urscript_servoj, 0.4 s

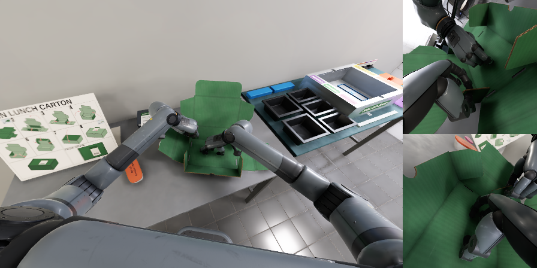R joints 34 31 -53 93 67 -59 -38, 504 8 801, 1 0 -100, 5 100 0, 25, tips 18 18 107, 27 75 107, 6 44 74, -13 41 66. L joints 18 34 -26 105 58 -69 -53, 556 127 864, 26 4 -96, -12 99 0, 0, tips 17 -37 106, 24 -51 109, 6 -44 65, -13 -41 58. Torso joints 698. Base. Head 8 52. Camera 121 10 1446, 61 9 -79, 14 -99 0
servoj([0.5964, 0.5329, -0.9196, 1.6291, 1.1708, -1.0286, -0.6713]) # right
rq_move(189) # right
set_thumb([0.018, 0.018, 0.107]) # right
set_index([0.027, 0.075, 0.107]) # right
set_middle([0.006, 0.044, 0.074]) # right
set_ring([-0.013, 0.041, 0.066]) # right
servoj([0.3226, 0.5906, -0.4545, 1.8315, 1.0136, -1.1972, -0.9300]) # left
rq_move(255) # left
set_thumb([0.017, -0.037, 0.106]) # left
set_index([0.024, -0.051, 0.109]) # left
set_middle([0.006, -0.044, 0.065]) # left
set_ring([-0.013, -0.041, 0.058]) # left
set_torso([0.698])
set_base([0.000, 0.000, 0.0000])
set_head([0.1408, 0.9091])

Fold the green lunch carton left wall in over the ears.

servoj([0.5949, 0.5210, -0.9248, 1.5918, 1.1818, -1.0172, -0.6968]) # right
rq_move(185) # right
set_thumb([0.017, 0.017, 0.108]) # right
set_index([0.027, 0.076, 0.109]) # right
set_ring([-0.013, 0.041, 0.065]) # right
servoj([0.2176, 0.5922, -0.4948, 1.8694, 0.9209, -1.0863, -0.9684]) # left
set_thumb([0.019, -0.044, 0.104]) # left
set_index([0.023, -0.043, 0.103]) # left
set_middle([0.006, -0.045, 0.063]) # left
set_ring([-0.013, -0.043, 0.056]) # left
set_torso([0.697])
set_base([0.000, 0.000, 0.0004])
